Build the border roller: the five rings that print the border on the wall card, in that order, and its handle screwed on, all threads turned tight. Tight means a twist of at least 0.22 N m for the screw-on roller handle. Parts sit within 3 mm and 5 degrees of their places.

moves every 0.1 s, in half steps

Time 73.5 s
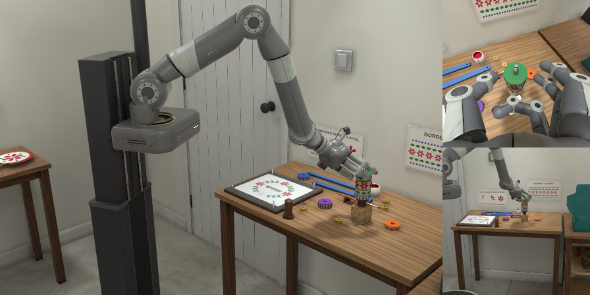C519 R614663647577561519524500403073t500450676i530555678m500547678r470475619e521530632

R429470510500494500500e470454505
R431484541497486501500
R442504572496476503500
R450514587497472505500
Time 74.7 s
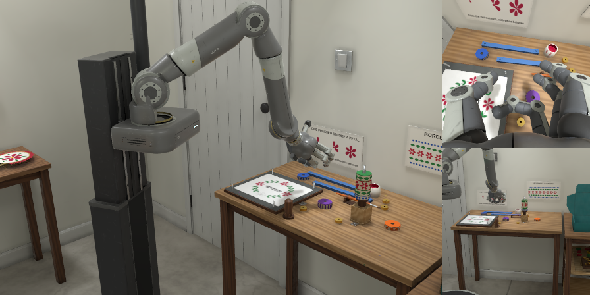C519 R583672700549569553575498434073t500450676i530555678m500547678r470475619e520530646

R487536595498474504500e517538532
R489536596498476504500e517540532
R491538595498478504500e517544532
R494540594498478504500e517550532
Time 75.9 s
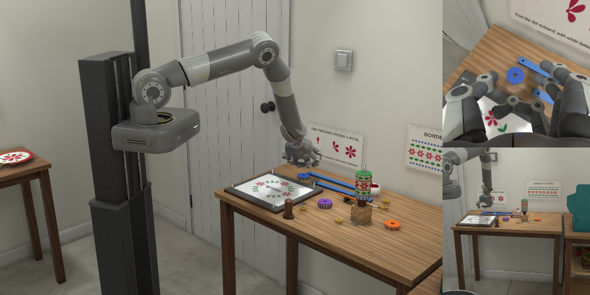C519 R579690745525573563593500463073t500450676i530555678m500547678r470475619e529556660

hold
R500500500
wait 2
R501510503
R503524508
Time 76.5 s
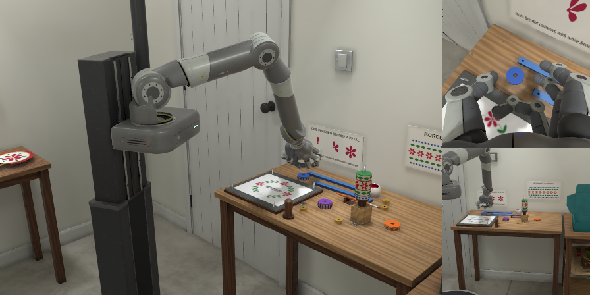C519 R579691745525573563593500463073t500450676i530555678m500547678r470475619e529557660

R505538516
R508548520
R507552517
R507546513
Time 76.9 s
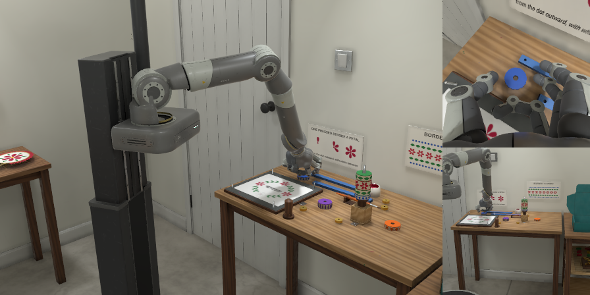C519 R581703749524573563593500464073t500450676i530555678m500547678r470475619e530568663

R503534506e500532513
R501522503e499520511
R500510500e500510504
Re499500502
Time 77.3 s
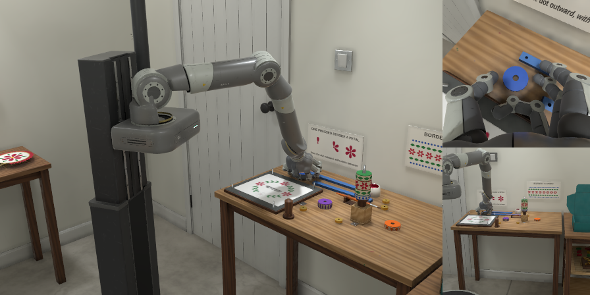C519 R581707750525573563593500463073t500450676i530555678m500547678r470475619e530573664

hold
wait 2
Rt500511500m500490500
hold
Rm500490500
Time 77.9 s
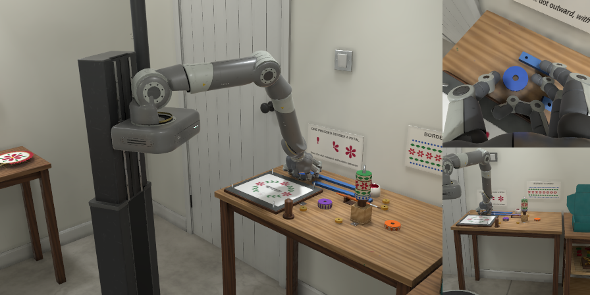C519 R581707750525573563593500463060t500457676i530555678m500540678r470475619e530573665

Rm500491500
Rm500491500
Rm500491500
Rt500503500m500491500
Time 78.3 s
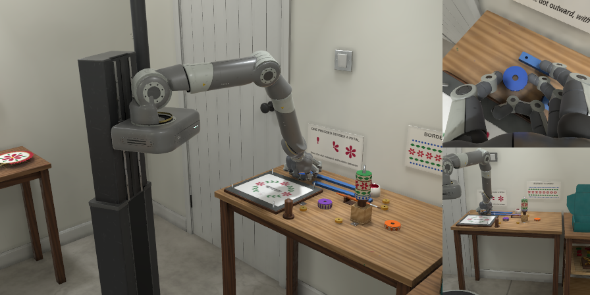C519 R581707750525573563593500463051t500460676i530555678m500534679r470475619e530573665

Rt500504501m500490500
Rt500506501m500489499
Rt500508500m500487497
Rt500510499
hold
R500498500
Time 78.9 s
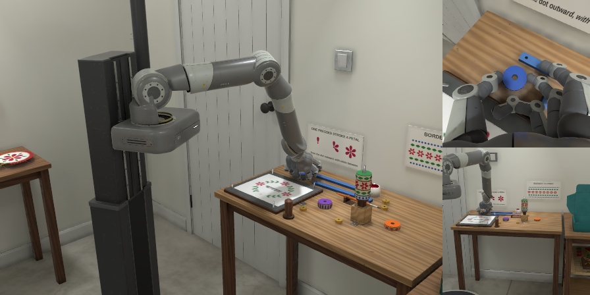C519 R581707750525573563593500463048t500460677i530555678m500531680r470475619e530573665

R501486498
R503468495
R506442480500504500500
R508428463500510500500e491424486
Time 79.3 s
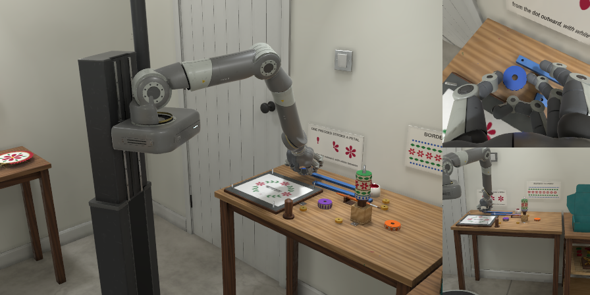C519 R582700748526573563593500462048t500461677i530555678m500531680r470475619e530566663

R514430442500516500500e485418490
R518438426500522500500
R521444416500524500500
R522448414500526500500
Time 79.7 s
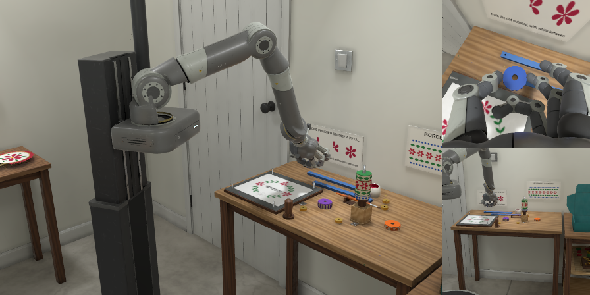C519 R587684730537573557584500446048t500461677i530555678m500532680r470475619e526548659

R522450414500526500500
R522450414500524500500e479442480
R522450414500522500500e478446477
R522450414500522500500
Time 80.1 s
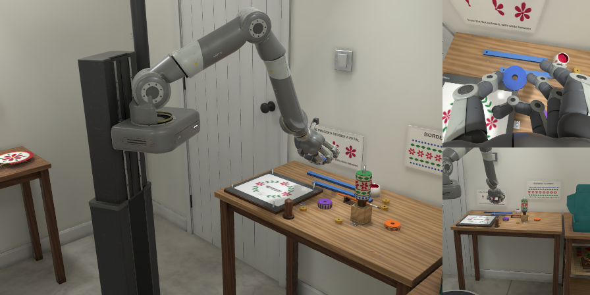C519 R592673710547573550573500431048t500461677i530555678m500532680r470475619e522535654

R524450415500522500500
R525450414499520502500
R523454413499520502500
R524456411500522500500e476462472
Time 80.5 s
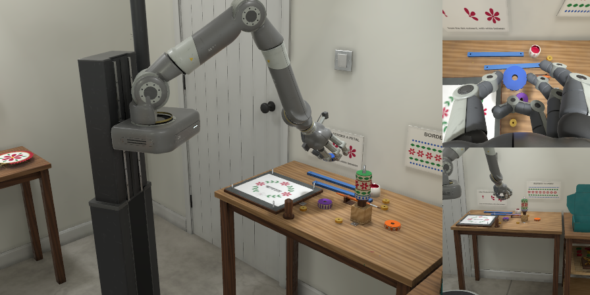C519 R597662691554573541560500420048t500461677i530555678m500532680r470475619e517525645

R524456411500522500500e475464478
R523458413498522499500e477468475
R525460409498526499500e478472477
R525466409500528500500e479476484
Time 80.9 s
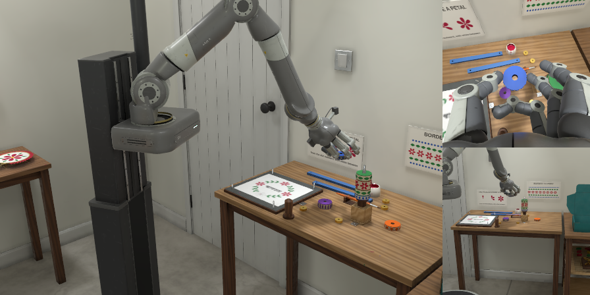C519 R603653670561573530544500410048t500461677i530555678m500532680r470475619e512518640

R525472414500528500500e483482493
R521476421500528500500
R515484440500522500500
R510492463498516499500
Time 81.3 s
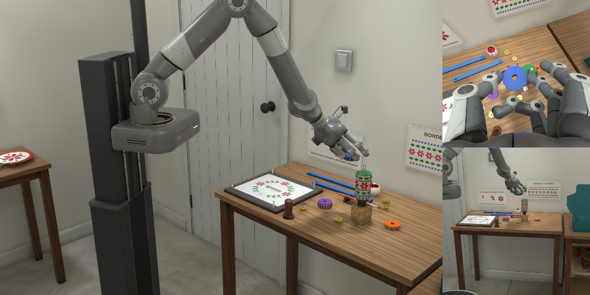C519 R607648656565573520529501404048t500461677i530555678m500532680r470475619e509515638

R507498483
hold
hold
hold
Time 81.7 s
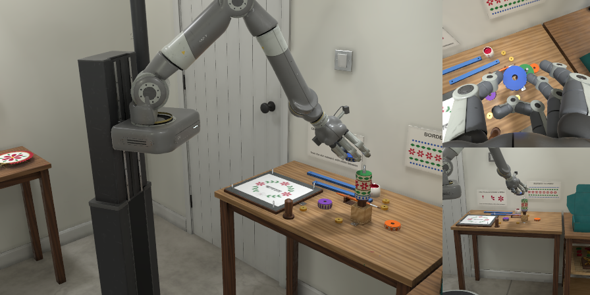C519 R608648653566573517525500403048t500461677i530555678m500532680r470475619e509515639

hold
R500500500
hold
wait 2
R507500495
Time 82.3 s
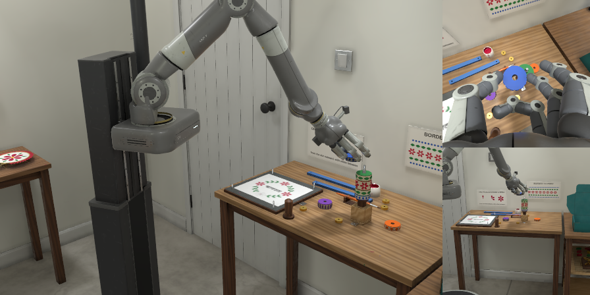C519 R608648653566573517525500403048t500461677i530555678m500532680r470475619e509515639

R518500487
R531502480
R540502476
R533504479
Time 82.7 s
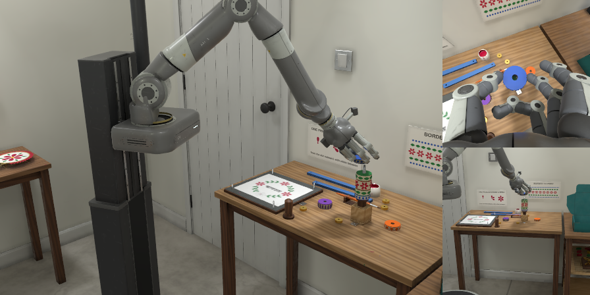C519 R615649649566573517525500403048t500461677i530555678m500532680r470475619e511518634

R522506484
R510510494
R503514499
R499518502
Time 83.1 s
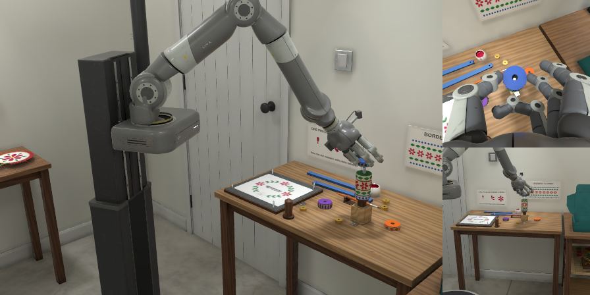C519 R617652647566573517525500403048t500461677i530555678m500532680r470475619e514520632

R500520500
R498520499
R498520499e510512512
R500520500e511512513
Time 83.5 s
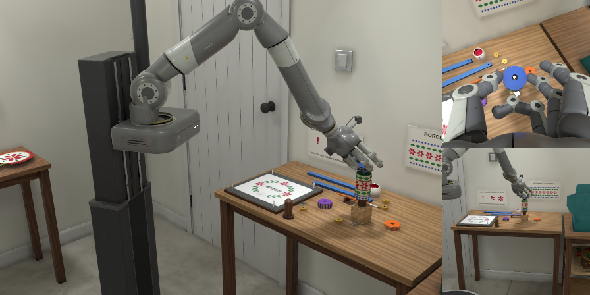C519 R617656647566573517525500403048t500461677i530555678m500532680r470475619e516523633

R500520500e510512507
R501514498e507510504
R500508500e504506502
R500504500e501502503
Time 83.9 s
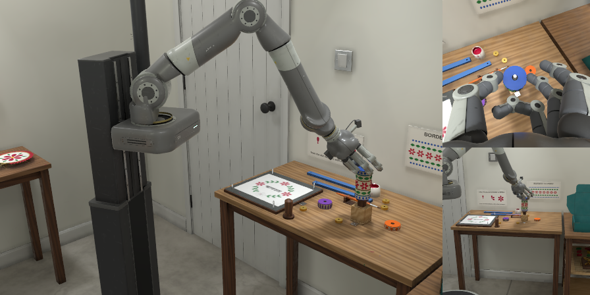C519 R617659648566573517525500403048t500461677i530555678m500532680r470475619e518526634

hold
hold
Rt500489500m500510500
Rt500481499m500511500
Rt500480499m500512501
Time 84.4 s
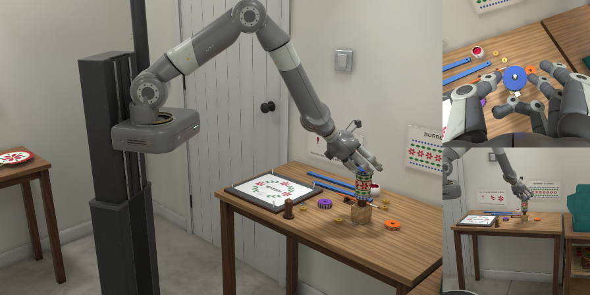C519 R617659648566573517525500403060t500454677i530555678m500537680r470475619e518526634

R500500500t500489499m500511500
Rt500501499m500507499
Rt500507499m500503498
Rt500507500
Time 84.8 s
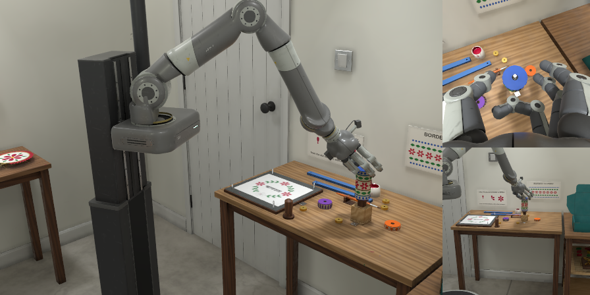C519 R617659648566573517525500403078t500445676i530555678m500547679r470475619e518526635

hold
hold
hold
R488492498t500501500
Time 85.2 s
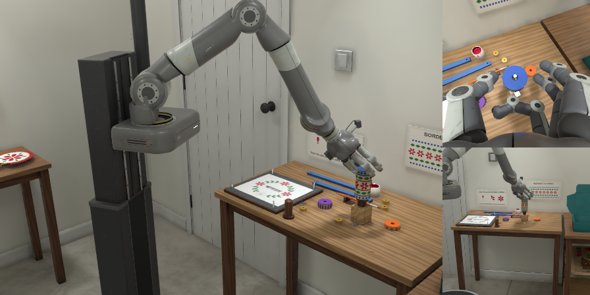C519 R617659648566573517525500403073t500451676i530555678m500547678r470475619e518526635

R471484494
R448474491
R431474489499498502500
R435488495494490508500
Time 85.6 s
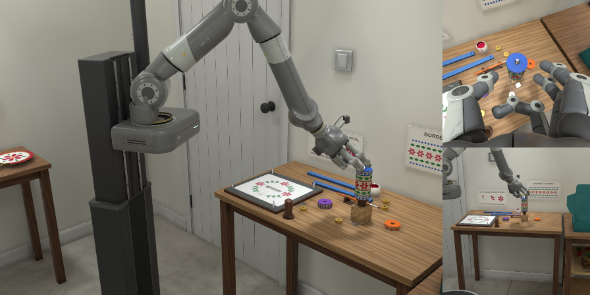C519 R605654646565574517527499404072t500451676i530555678m500547678r470475619e512518634

R446504504488480514500e482478479
R452518509487474516500e490490472
R453526512486472518500e496498469
R451528513485472517500e499502463
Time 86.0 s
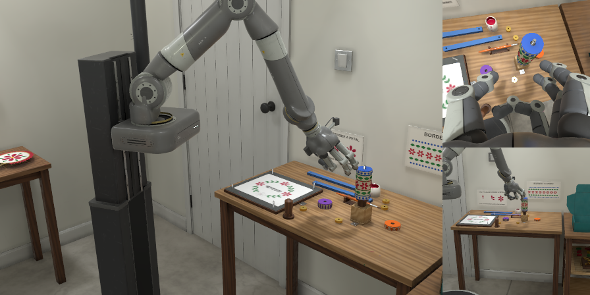C519 R594659648552583520545493411072t500451676i530555678m500547678r470475619e509515630

R452528514485472517500e502506454
R451532515486472518500
R452530514486474518500
R451530515486474518500
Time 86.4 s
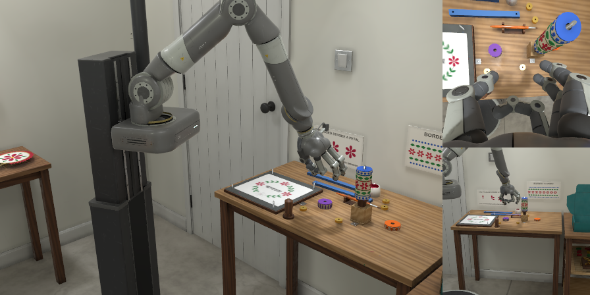C519 R582665651537591519564490423072t500451676i530555678m500547678r470475619e510517620

R453528516485474517500
R451530515485474517500
R451530517486474518500e511532461
R451530515486472518500
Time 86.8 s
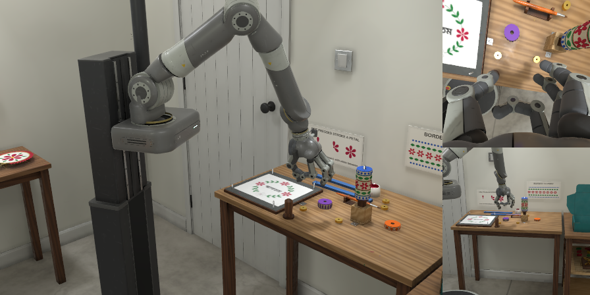C519 R571672654522597514579491439072t500451676i530555678m500547678r470475619e512523611

R452530514486472518500
R451530515485474517500
R452530518485474517500
R455528517487476516500
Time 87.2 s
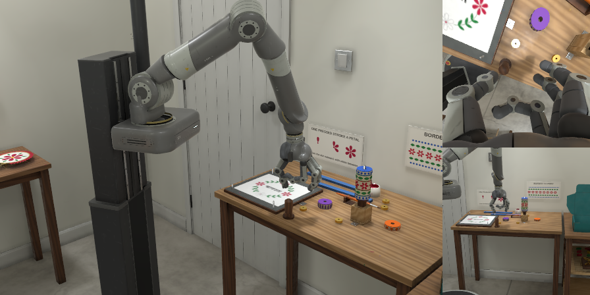C519 R560679657507600506591496458072t500451676i530555678m500547678r470475619e516528612

R460526513488478514500
R470518509490484511500
R480512508494490508500
R489506503
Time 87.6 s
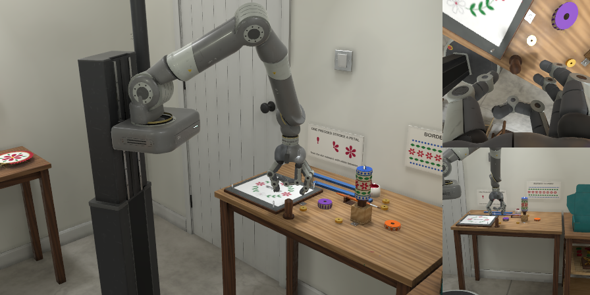C519 R554683659500600501595500468072t500451676i530555678m500547678r470475619e519531616

hold
hold
hold
hold
R500510500t500508500i500559487m500492500r500537551
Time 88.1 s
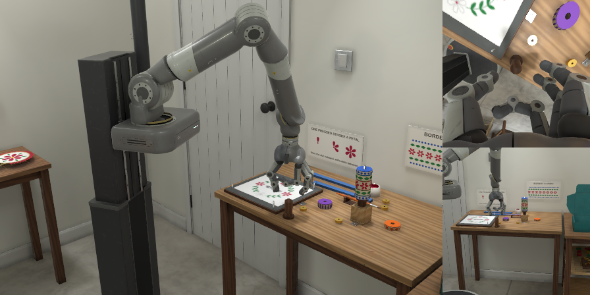C519 R554683659500600501595500468072t500451676i530556678m500547678r470475620e519532616

R497522501t500503500i500570479m500496500r500612560
R497532501t500511498i500554482m500484497r500643531
R497538501t500505500i500524485m500495500r500620489e518528509
R500540500t500505500m500495500e518530509
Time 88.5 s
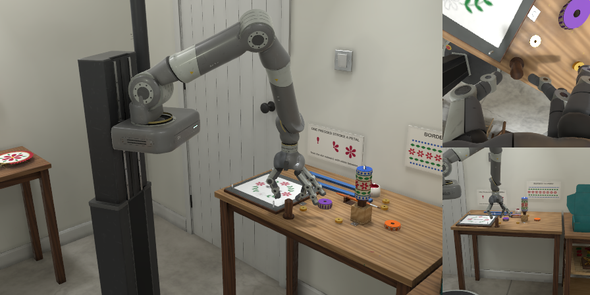C519 R553691659499600501595501468053t500459675i530622659m500535677r470614666e522536618

R500538500t500503500m500497500r500520486e517528511
R500532500t500511498i500497502m500483496r500501500e513524509
R500524500t500502500i500500499m500497500r500501499e510518507
R500514500i500501499m500504501r500501499e506510505
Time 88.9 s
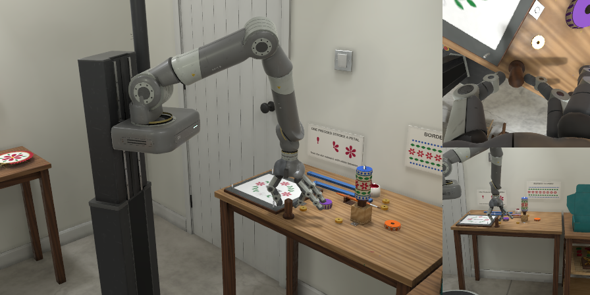C519 R554697659499600501595501468039t500465675i530622659m500528676r470622659e525542619

Rt500497501e501502503
Rm500506501
R498498499
hold
